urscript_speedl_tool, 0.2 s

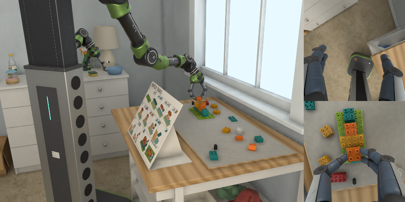R 263 536 1737, 1 95 -31, -98 -5 -18, 25, tips 0 -22 144, 12 20 146, -12 20 146. L -394 378 1961, 0 98 21, 96 6 -27, 126, tips 0 75 145, 12 -74 147, -12 -74 147. Base. Camera 634, -1 30 95, 100 4 0

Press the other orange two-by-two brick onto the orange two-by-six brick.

speedl(in_tool([-0.015, -0.007, 0.022, -0.02, 0.01, -0.03]), a=5) # right
rq_move(234) # right
set_thumb([0.000, 0.000, 0.000]) # right
set_index([0.000, 0.000, 0.000]) # right
set_middle([0.000, 0.000, 0.000]) # right
speedl(in_tool([0.000, 0.000, 0.000, 0.00, 0.00, 0.00]), a=5) # left
rq_move(0) # left
set_thumb([0.000, 0.000, 0.000]) # left
set_index([0.000, 0.000, 0.000]) # left
set_middle([0.000, 0.000, 0.000]) # left
set_base([0.000, 0.000, 0.00])
